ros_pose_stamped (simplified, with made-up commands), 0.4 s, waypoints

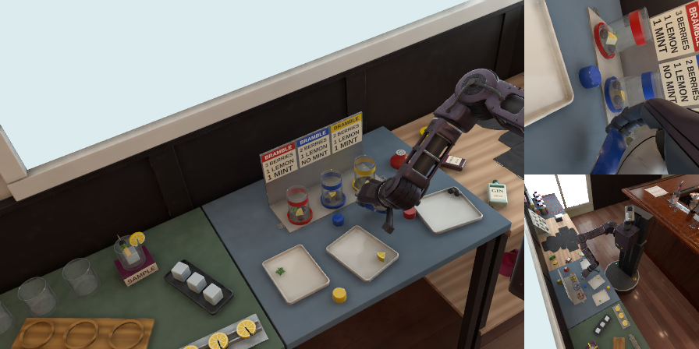R 520 -100 37, 12 -47 -87, 98 19 3, 54, tips 13 6 105, 20 74 106, 6 71 105, -8 36 47, -18 35 43. Base. Camera -58 633 966, 63 -44 -64, -66 -74 -14
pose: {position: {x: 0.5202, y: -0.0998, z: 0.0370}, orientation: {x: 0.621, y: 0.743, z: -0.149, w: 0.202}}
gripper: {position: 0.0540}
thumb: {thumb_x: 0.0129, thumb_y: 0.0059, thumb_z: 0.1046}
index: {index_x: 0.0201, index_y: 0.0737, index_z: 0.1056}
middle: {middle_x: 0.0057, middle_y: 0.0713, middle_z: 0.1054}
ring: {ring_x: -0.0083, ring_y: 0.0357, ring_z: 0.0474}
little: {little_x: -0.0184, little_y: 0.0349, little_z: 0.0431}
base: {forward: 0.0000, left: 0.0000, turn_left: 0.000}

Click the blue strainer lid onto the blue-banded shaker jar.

pose: {position: {x: 0.5196, y: -0.0990, z: 0.0277}, orientation: {x: 0.584, y: 0.725, z: -0.226, w: 0.285}}
gripper: {position: 0.0390}
thumb: {thumb_x: 0.0130, thumb_y: 0.0209, thumb_z: 0.1036}
index: {index_x: 0.0197, index_y: 0.0660, index_z: 0.1055}
middle: {middle_x: 0.0055, middle_y: 0.0628, middle_z: 0.1042}
ring: {ring_x: -0.0084, ring_y: 0.0350, ring_z: 0.0480}
little: {little_x: -0.0181, little_y: 0.0350, little_z: 0.0432}
base: {forward: 0.0001, left: 0.0002, turn_left: 0.000}
